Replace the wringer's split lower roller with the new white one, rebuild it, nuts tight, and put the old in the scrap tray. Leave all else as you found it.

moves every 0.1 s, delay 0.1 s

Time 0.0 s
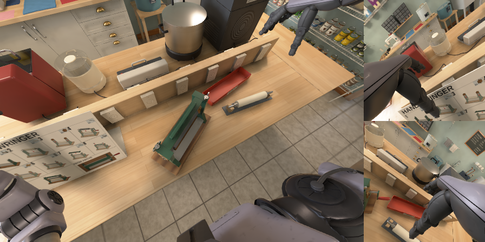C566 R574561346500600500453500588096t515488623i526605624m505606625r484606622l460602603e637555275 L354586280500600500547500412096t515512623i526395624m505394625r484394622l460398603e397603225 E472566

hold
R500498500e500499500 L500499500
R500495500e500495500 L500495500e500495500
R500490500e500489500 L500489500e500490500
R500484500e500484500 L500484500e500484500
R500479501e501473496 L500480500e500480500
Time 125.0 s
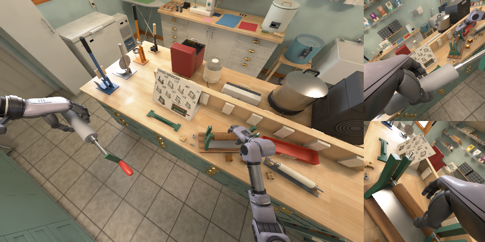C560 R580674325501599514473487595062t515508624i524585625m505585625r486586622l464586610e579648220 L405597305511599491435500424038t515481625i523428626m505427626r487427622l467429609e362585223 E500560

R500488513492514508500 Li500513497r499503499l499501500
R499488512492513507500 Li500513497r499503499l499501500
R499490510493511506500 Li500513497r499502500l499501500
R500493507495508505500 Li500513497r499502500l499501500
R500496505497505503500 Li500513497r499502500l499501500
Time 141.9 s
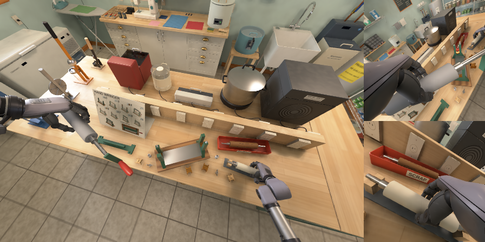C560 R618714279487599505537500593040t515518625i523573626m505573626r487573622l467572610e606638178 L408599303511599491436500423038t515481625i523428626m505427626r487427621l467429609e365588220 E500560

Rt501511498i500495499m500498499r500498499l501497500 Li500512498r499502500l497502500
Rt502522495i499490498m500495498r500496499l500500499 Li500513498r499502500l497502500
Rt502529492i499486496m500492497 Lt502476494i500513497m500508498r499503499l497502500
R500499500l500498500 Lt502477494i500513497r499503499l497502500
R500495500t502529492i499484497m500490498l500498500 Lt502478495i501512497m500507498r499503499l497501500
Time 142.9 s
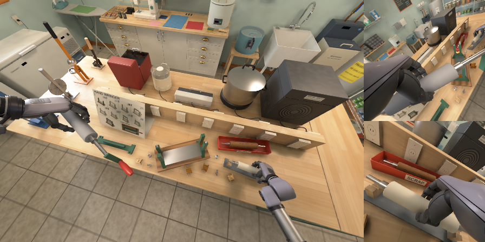C560 R618705279487599505537500593038t515519624i523572626m505572626r487573622l467571609e612632176 L408599303511599491436500423038t515481625i523427626m505427626r487427622l467429609e365588220 E500560

R500487501t502524494m500493498r500497499 Lt502476494i500513498m500508498r499503499l498502500
Ri499488497 Li500513497r499503499l498502500
Rt502523494 Lt501477494i500512497m500507498r499503499l498501500
Rr500498500 Lt501478495i501512497r498502500l498501500
Lt501480495i501511497r498502500l498501500 B499501501
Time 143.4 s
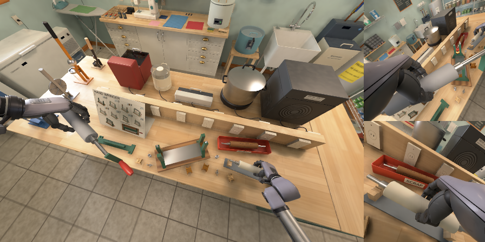C560 R618702279487599505537500593038t515519624i523572626m505573626r487573622l467571609e614630175 L408599303511599491436500423038t515481625i523428626m505427626r487427622l467429609e365588220 E500560

Li501511497r498502500l498501500 B495507505
Li501511498r498502499l498501500 B488517513
Lt502478495i500511498r498503499l498501500 B480528523
Lt502476494i500512497r499503499l498501500 B473538531
Li500513497m500508498r498502500l498501500 B467545537
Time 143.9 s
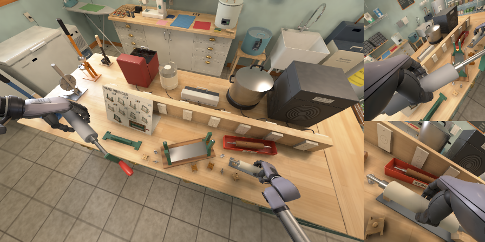C560 R609702278487599505535500594038t515519624i523572626m505573626r487573622l467571609e607630174 L398599298511599491437500422038t515481625i523427626m505427626r487427621l467429609e357588214 E500560

Li500513497r498502500l498501500 B463549540
Li500512497r498502500l498501500 B461551542
Li500512497r498502500l498501500 B463550540
Li500512497r498503500l498501500 B467546537
Li500512497r498503500l498501500 B472539532
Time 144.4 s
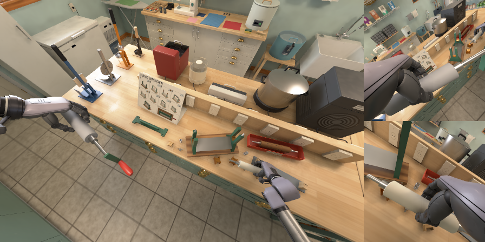C560 R605702277487599505534500594038t515519624i523572626m505573626r487573622l467571609e606630174 L394599294512599492438500421038t515481625i523428626m505427626r487427622l467429609e357587213 E500560

Li500512497r499503499l498501500 B477531526
Li500512497r499503499l498501500 B485520516
Rt502524494i499487497r500497499l499499500 Li500512497r499503499l498501500 B493509507
R502497502 Li500512497r498502500l498501500
Li500512498r498502500l498501500
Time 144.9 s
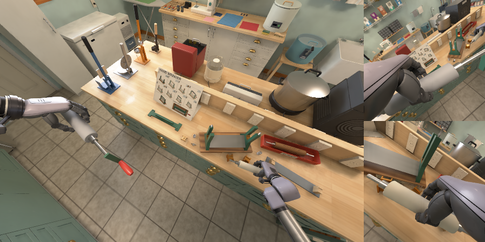C560 R615700280487599505538500593038t516519624i523572626m505573626r487573622l467571609e610627176 L405596306511599491435500424038t515481625i523428626m505427626r487427622l467429609e362585223 E500560

Li500512497r498502500l498502500
Li500512497r498503499l498501500
Li500513497r498503499l498501500
Li500512497r498503499l498501500
Li500512497r498502500l498501500
